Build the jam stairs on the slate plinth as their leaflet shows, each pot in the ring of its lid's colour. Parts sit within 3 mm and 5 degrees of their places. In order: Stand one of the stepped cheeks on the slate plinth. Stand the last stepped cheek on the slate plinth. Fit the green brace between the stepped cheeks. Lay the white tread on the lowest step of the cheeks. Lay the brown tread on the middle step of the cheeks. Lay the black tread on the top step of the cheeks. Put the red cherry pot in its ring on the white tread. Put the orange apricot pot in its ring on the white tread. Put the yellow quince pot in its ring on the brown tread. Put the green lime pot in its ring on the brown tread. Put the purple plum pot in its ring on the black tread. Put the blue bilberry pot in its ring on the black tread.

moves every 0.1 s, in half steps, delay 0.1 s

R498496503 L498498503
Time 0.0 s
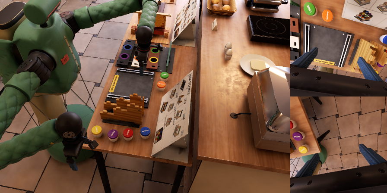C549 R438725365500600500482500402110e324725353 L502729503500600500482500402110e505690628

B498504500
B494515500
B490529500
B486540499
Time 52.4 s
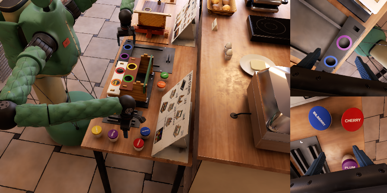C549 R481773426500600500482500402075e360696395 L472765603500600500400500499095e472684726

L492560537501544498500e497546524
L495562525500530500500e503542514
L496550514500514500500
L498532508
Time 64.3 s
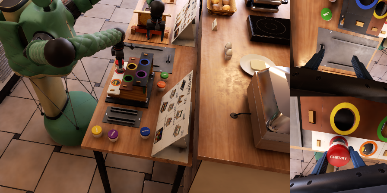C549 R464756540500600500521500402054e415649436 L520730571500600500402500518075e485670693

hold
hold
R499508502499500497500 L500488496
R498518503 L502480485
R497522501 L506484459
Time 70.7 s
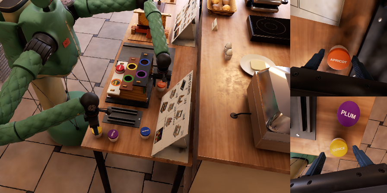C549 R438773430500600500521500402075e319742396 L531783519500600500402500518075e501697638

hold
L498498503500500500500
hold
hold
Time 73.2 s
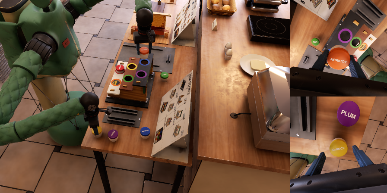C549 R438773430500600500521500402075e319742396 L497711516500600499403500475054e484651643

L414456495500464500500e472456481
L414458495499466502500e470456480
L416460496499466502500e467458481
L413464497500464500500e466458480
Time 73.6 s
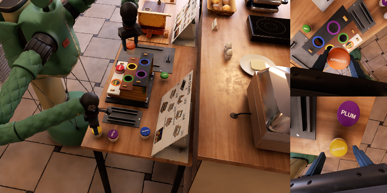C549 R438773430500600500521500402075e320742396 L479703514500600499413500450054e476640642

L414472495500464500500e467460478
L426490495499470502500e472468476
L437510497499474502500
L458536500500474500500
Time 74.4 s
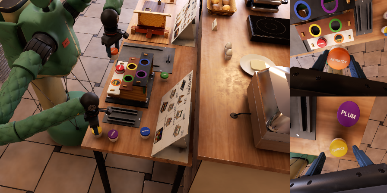C549 R439773430500600500521500402075e320741396 L460718513500600500447500415054e468631636

L496596502498466499500e509516461
L498598503498468499500e511518458
R498496503 L498600503500472500500e513524452
L499592502500474500500e513526452
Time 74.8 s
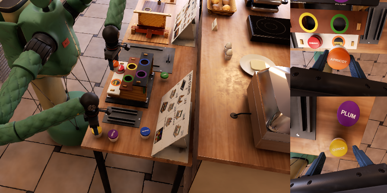C549 R438773431500600500521500402075e320741396 L459744513500600500471501404054e470634628

L499584502500478500500e512526456
L498560503498486499500e510522464
L498532503498494499500e508516475
L498512503
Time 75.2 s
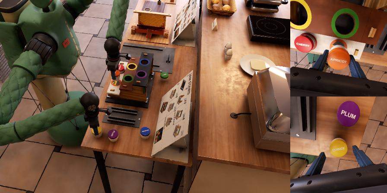C549 R439773430500600500521500402075e320741396 L459756513500600500480500402054e471637623

hold
hold
L498506503
L498518503
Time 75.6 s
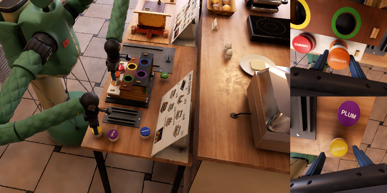C549 R438773431500600500521500402075e320741396 L459757513500600500481500402054e471637622

L498520503499500502500
L499520502
L499516502
L496514502
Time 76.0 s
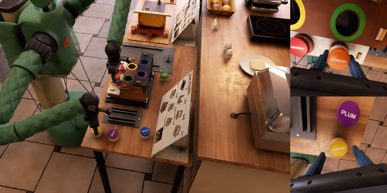C549 R439773431500600500521500402075e320741396 L459762513499600500480499402054e473640621

R497504501 L496516502
R499516502502500501500 L499520502e504514477
R499532502 L501516503
R499542502 L499512502
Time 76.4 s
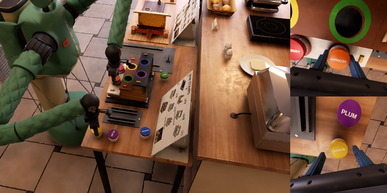C549 R439779430500600500521501402075e319742396 L459767513500600500481500402054e473641618

R496534502 L499506502
R498520503 L498500503
R499510502 L498500503
R499500502
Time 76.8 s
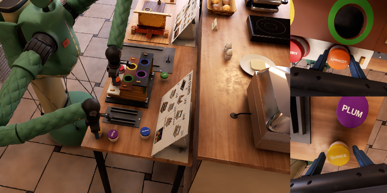C549 R439783430500600500521501402075e318743397 L459768513500600500481500402054e474642618

hold
R499496502500500500473 L499500502500500500513
hold
hold
hold
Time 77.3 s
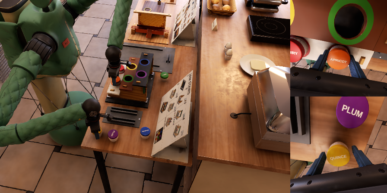C549 R439783430500600501521501402054e318743397 L459768513500600500481500402067e474642618

hold
hold
R498494503 L498494503
R498482503 L498484503
R498464503 L498468503
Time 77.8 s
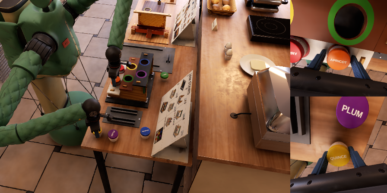C549 R439782430500600501521501402054e318743397 L459767513500600500481500402067e474641618

R501442510500502500500 L500446504
R505428519500504500500 L504432509500500500508e491482523
R511422532500506500500 L516428524
R517422545498506499500 L529432538
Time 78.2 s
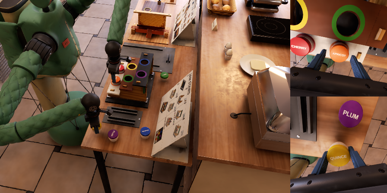C549 R440771433500600501519501402054e323737395 L460756514500600500480500402075e471637626

R524428561500506500500 L543444556
R529432573500508500500 L557452569e507498574
R532438582500508500500 L562462576e507500574
R533446585500508500500 L561472578e510508573
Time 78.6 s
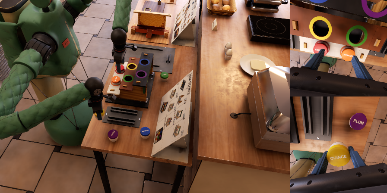C549 R447754449500600500513500401054e335713393 L473744529499600500481499402075e472635645

R536452589500510500500e577382511 L562478579e510514573
R537456594501510498500 L562480579
R538464597503510499500 L564480580
R538466597503510499500 L564480580e504518568
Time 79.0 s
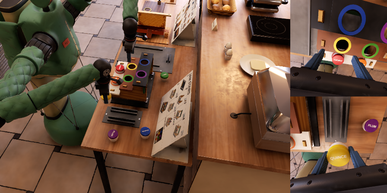C549 R455745470500600500505500400054e353687397 L488739547499600500480500402075e473638664

R539468598501510498500 L562480579e498516562
R539470598500510500500 L562480579e499520560
R540474601500510500500 L564480580e500522563
R542474602501510498500 L566480581e500522558
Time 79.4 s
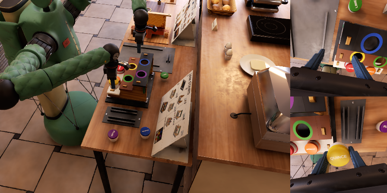C549 R463740488499600500498500400054e372665407 L500736562499600500480500402075e471640681

R541474599501508498500 L564480580501500498500
R539474598501508498500e592442564 L563480577
R539476598501508498500e593450567 L558482574
R540480601501508498500e595452575 L554482569
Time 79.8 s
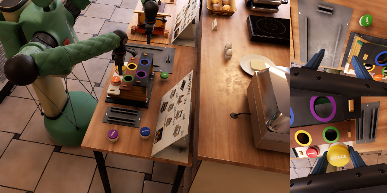C549 R472735510500600499492499400054e391650422 L515732579500600500480500402075e469645695

R539490598500508500500e592458576 L539486551
R537502594502506501500e597488565 L523490532
R532522575501504498500e593522539 L510494515
R523538556e581528532
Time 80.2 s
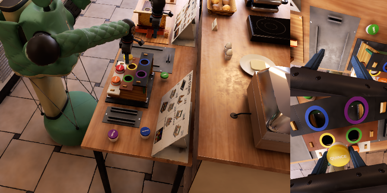C549 R482736533500600499486499401054e410645435 L523730589500600500480500402075e468647700

R512540530
R503530511
R497516501
hold
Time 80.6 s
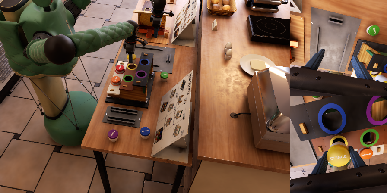C549 R483744537500600500486500401054e416647438 L523730589500600500480500402075e468646700

hold
hold
hold
hold
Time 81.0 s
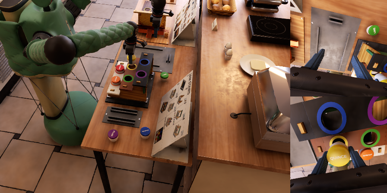C549 R484744537501600500486500401054e416647438 L523730589500600500480500402075e468646700

hold
R498496499
hold
R498498499 L498498499
hold
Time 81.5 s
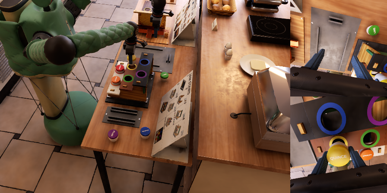C549 R484744536501600500486500401054e416647438 L523730589500600500480500402075e468646700

hold
R497506501502500501500 L500498488500502500500
R497518501 L505500473500508500500
R499524502502500501500 L512506449500518500500
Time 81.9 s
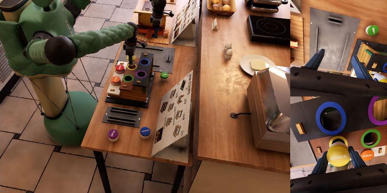C549 R483747537500600500486500401054e417648437 L524731584500600500476500403075e469647697

R499522502 L519510430500528500500e545518429
R498518499 L521514426500532500500e543520423
R496516500 L519516425498534499500e544528426
R496516502 L517518433499536497500e544534433
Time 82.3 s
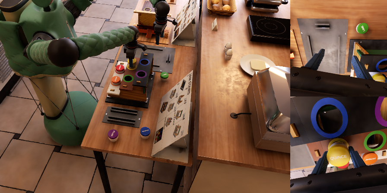C549 R484751536500600501486501401054e419650437 L529734570499600500456500410075e477650683

R498516503 L515522439499536497500e543536435
R499516502 L515526444498534499500e539540439
R497512501 L516530446500536500500e538542441
R497506501 L515534448500536500500e537546443
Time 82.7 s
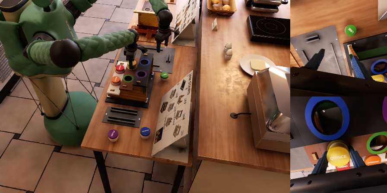C549 R484755536500600501486501401054e420652438 L533741556500600500433500426075e484656670

R499502502500500500513 L513536452498534499500e534546446
L511546455498534499500e533552448
L510554459500536500500e532554449
L510562464500534500500e532558454
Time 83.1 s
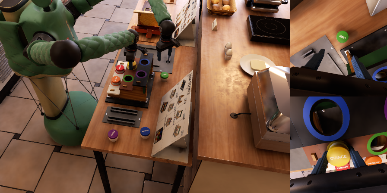C549 R484756536500600501486501401067e420652438 L535751546500600500416500447075e490664661

R498496503 L508568470498532499500e531560460
R498484503 L505574480498528499500e528560465
R496468502 L502574489500522500500e524558472
R497446498 L499556495498512499500
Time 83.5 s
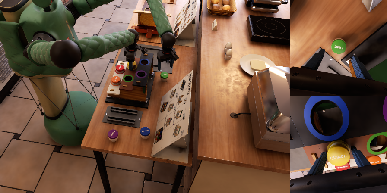C549 R483752536499600501486501401067e419651438 L537770540499600500406499467075e495675655

R495430492500500500508e478492489 L498534499
R492434474e470502475 L499514502
R488456451e461512463 L497502501500500500500
R484474425e451524450
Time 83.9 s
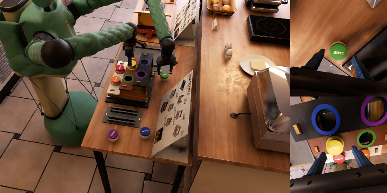C549 R482740528500600501486501401075e409649432 L537773540500600500405500468075e496678654

R481494412e446536442 L499496502
R480506404e444544438
R479514406e444550441
R479518406e444554446
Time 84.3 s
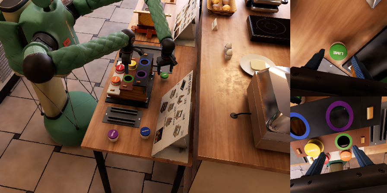C549 R478742509500600502486502401075e394658418 L537773540500600500405500467075e496678654

R478522403e441556446
R478522403498500499500e441556451
R478522403e442558456
R479522406e442560461
